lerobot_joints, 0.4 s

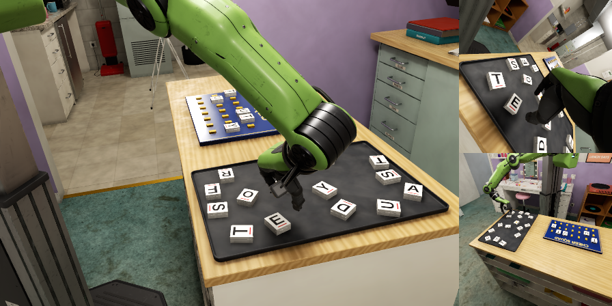R joints -63 63 34 83 9, 9 -623 948, 30 -10 -95, 59 80 10, 30, tips 15 16 124, 15 78 126, 7 43 74, -10 40 66. Torso joints 853. Base. Camera -536 -749 1344, 81 34 -48, 35 -93 -7
{"j1.pos": -62.9, "j2.pos": 62.6, "j3.pos": 33.5, "j4.pos": 83.4, "j5.pos": 9.4, "grip.pos": 31, "thumb_x.pos": 14.8, "thumb_y.pos": 15.8, "thumb_z.pos": 124.3, "index_x.pos": 15.2, "index_y.pos": 77.5, "index_z.pos": 125.7, "middle_x.pos": 6.6, "middle_y.pos": 43.1, "middle_z.pos": 73.8, "ring_x.pos": -10.3, "ring_y.pos": 40.4, "ring_z.pos": 66.0, "t1.pos": 853.1, "forward.pos": 0.0, "left.pos": 0.0, "turn_left.pos": 0.0}

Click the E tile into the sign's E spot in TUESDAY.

{"j1.pos": -63.4, "j2.pos": 60.1, "j3.pos": 36.5, "j4.pos": 78.4, "j5.pos": 6.9, "grip.pos": 31, "thumb_x.pos": 14.9, "thumb_y.pos": 15.5, "thumb_z.pos": 124.3, "index_x.pos": 15.2, "index_y.pos": 77.6, "index_z.pos": 125.7, "middle_x.pos": 6.6, "middle_y.pos": 43.6, "middle_z.pos": 73.2, "ring_x.pos": -10.3, "ring_y.pos": 40.5, "ring_z.pos": 65.8, "t1.pos": 853.1, "forward.pos": 0.0, "left.pos": 0.0, "turn_left.pos": 0.0}
